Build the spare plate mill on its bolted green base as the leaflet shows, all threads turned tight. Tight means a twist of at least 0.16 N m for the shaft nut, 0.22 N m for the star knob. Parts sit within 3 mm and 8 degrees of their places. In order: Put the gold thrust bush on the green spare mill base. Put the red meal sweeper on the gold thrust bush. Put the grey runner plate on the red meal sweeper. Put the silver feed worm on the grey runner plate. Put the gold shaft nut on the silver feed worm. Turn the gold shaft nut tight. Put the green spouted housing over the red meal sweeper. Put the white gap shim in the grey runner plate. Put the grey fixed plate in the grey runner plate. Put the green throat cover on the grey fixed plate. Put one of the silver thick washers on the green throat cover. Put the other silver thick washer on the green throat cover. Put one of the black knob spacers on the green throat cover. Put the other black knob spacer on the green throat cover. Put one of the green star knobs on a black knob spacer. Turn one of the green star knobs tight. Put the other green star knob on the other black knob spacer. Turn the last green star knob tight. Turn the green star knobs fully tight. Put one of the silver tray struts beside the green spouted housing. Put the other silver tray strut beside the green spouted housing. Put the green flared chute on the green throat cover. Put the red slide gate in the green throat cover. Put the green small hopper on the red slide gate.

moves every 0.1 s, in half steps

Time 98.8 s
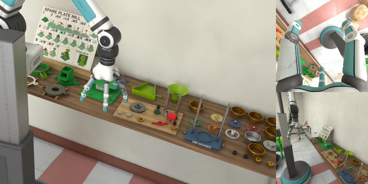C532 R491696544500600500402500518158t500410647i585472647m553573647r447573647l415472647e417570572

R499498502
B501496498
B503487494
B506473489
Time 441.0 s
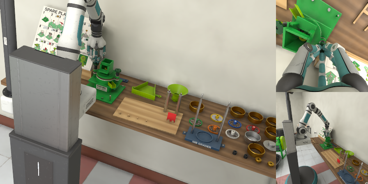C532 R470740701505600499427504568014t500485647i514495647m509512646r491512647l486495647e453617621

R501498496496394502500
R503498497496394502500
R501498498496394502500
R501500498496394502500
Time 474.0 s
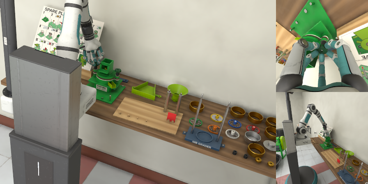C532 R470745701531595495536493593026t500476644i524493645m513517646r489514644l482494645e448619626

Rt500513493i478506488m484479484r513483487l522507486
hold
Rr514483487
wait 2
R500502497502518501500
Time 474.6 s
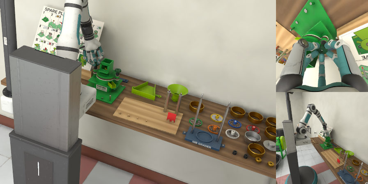C532 R470745701531595495537493593026t500476644i523493645m513517646r489514645l482494645e448619626

R500502497504538501500
R500502497504546501500
R500502497504548501500t500514493i479509487m482481484r511482488l523504485
R500502497504550501500i480511487m480483484l523501485
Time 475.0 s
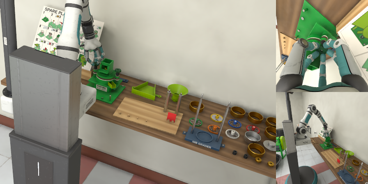C532 R470745702529595489564489576026t500475645i521489644m516513645r493516644l481499645e448621629

R500502497504548501500i482513488r508480488l525498485
R501502496503538500500i484514489m478487485r507480488l526496484
R500502494502528501500i485515490m477488486r505478488l528492484
R500502494502522501500i486517489m476490486r503477488l528490483
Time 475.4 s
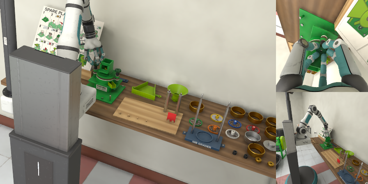C532 R470745702527595484579487560026t500475645i519488643m517511645r495518644l480501645e449622631

R501498498500498500500i486518490m475491486l529488483
Rt500514492i487519490m474492486r501476488l529487483
R501498496i487519490m474492486r501476488l530486482
hold
Ri488519490m474492486r501475487
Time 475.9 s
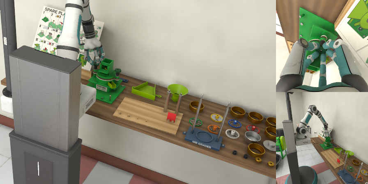C532 R470745702528595485576487563025t500475644i520490643m515512645r493516645l479499646e449622631

Rt500512494i489514492m479492489r503480490l526490485
R501502493500504503500t500505498i496505498m493496497r501493497l510496496
R501506490499502502500t500499500i500499500m501500500r500501500l499500500
R499500492497494503500
R497492492497486503500t500499500i501500500m499501499r499501500
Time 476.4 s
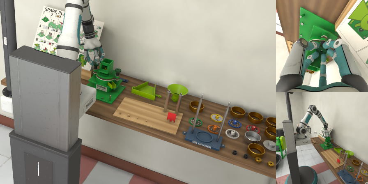C532 R470744702528595485574488566029t500474645i521489644m518514645r493518645l479499646e449622630

R495480493497480503500t500499500m499500499r499500500l498499500
R493472496497476500500i501500500
R496478499497482500500t500501500
Rt500499501i503501501m501506501r495503501l496496501
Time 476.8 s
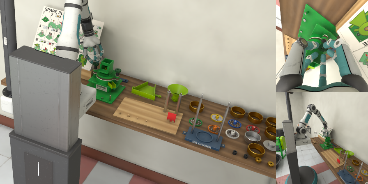C532 R468740701529595488564490576029t500474645i522489644m517514645r493518645l478499646e448620627

Ri504502502m501508501r492505501l495494501
Rt500498502i504501503m500508502l496494501
Ri503501502m500505501r495503501
Rt500499501i502500501r497502501l499498500
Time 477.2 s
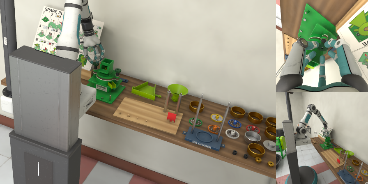C532 R469740701529595487564490576039t500472646i526491646m517522646r485523646l473493647e448620627

R500498497t500499500
Ri501500500l499499500
R500498497r499500500
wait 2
R508474494498484506500t500503500i497501500m498498500r502498500l503501500
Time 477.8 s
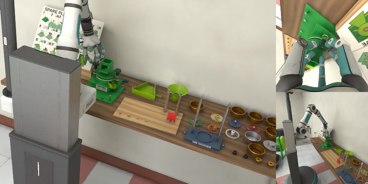C532 R468740701529595488563491577041t500471646i527491647m517523646r483523646l472491647e448620627

R518454492492464509500t500506500i494502500m496495500r504495500l507502500
R530454486488442514500t500509500i491503500m494493500r506492500l510503500
R536470483484428518500t500511500i489504500m493491500r507491500l511503500
R540480484483420520500t500503499i495502498m497496498r503496498l505501498
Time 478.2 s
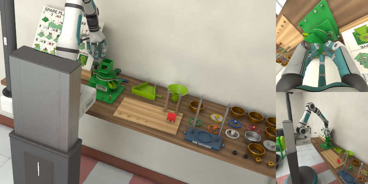C532 R474732699523597490524504597022t500482647i518494647m511516647r489516647l482494647e450616620

R540484484484416518500t500501500i499501500m499499500r500499500l501500500
R540488484487416518500t500502500i498501500m499499500r501498500l502501500
R538490483488418516500t500503499i496501499m498497499r502497499l504501499
R538494483490418515500t500510495i485505492m491488492r509488492l515505492
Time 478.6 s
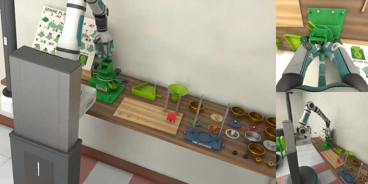C532 R482730696515599493463512592016t500484646i515495646m510513646r491513646l485495646e453615616

R538496483493418515500t500501500i498501500m499499500r501499500l502501500
R537498484495418515500t500502500i497501499m498498499r502497499l503501499
R537498484497416513500m499499500
R538500483497416513500t500500501i503499502m501501502r499501502l497499502
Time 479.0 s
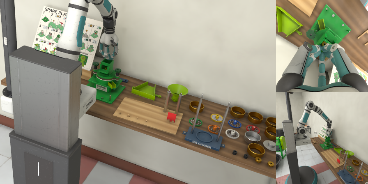C532 R490730693508600496416508554010t500486645i511496644m507510644r493510644l489496645e457614613

R538502483498418511500t500504498i494502497m497495497r503495497l506502497
R540502484501418511500t500499501i503499502m501502502r498502502l497499502
R537504484501416511500
R537514484504416511500m502502502
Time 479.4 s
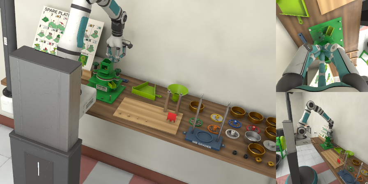C532 R498731690500600499400500496013t500486646i513496646m508512646r491511646l487495646e460614613

R537528484505416510500
R533538486506430508500
R520544489505454504500
R509536492503476503500
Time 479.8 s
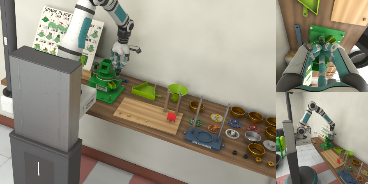C532 R503740688495600501411496454013t500485646i514495647m509512646r491512647l486495647e465616615

R501518496
hold
hold
R501498498
R503500500
